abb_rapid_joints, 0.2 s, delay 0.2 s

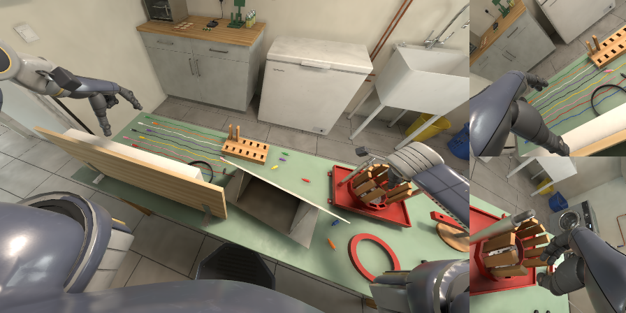R joints 82 79 -96 108 31 -88 61, 424 -484 987, -18 -33 -93, 77 -63 8, 19, tips 15 30 124, 24 64 125, 6 64 125, -10 40 66, -21 39 59. L joints 88 84 -52 107 91 -92 6, 402 380 1172, 0 0 -100, -98 18 0, 96, tips 15 12 123, 23 -106 124, 6 -106 125, -10 -40 66, -21 -39 60. Torso joints 618. Base. Camera 105 11 1470, 58 9 -81, 15 -99 0
T_ROB_R: MoveAbsJ [82.0,78.7,-95.6,107.5,31.5,-88.4,60.5], vmax, fine, tool0;
T_ROB_R: g_MoveTo 18.8;
T_ROB_R: Set_thumb [15.4,30.0,124.4];
T_ROB_R: Set_index [23.7,63.6,125.1];
T_ROB_R: Set_middle [6.5,64.2,125.2];
T_ROB_R: Set_ring [-9.9,40.2,66.1];
T_ROB_R: Set_little [-21.4,38.9,59.1];
T_ROB_L: MoveAbsJ [88.5,84.1,-51.7,106.6,91.0,-91.6,6.3], vmax, fine, tool0;
T_ROB_L: g_MoveTo 96.0;
T_ROB_L: Set_thumb [15.1,12.3,123.0];
T_ROB_L: Set_index [23.2,-105.6,124.3];
T_ROB_L: Set_middle [6.2,-106.2,125.3];
T_ROB_L: Set_ring [-9.8,-40.3,65.9];
T_ROB_L: Set_little [-21.4,-39.3,59.7];
Set_torso [618.1];
Set_base [0.0,0.0,0.0];

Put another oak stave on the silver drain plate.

T_ROB_R: MoveAbsJ [74.9,83.2,-90.9,118.4,36.5,-92.9,57.6], vmax, fine, tool0;
T_ROB_R: g_MoveTo 19.2;
T_ROB_R: Set_thumb [15.3,30.1,124.5];
T_ROB_R: Set_index [23.8,63.5,125.1];
T_ROB_R: Set_little [-21.1,38.9,59.1];
T_ROB_L: MoveAbsJ [88.4,84.2,-51.7,106.6,91.0,-91.6,6.3], vmax, fine, tool0;
T_ROB_L: Set_thumb [15.0,12.0,123.1];
T_ROB_L: Set_index [23.1,-105.7,124.2];
T_ROB_L: Set_little [-21.2,-39.4,59.6];
Set_base [0.0,-0.1,0.0];
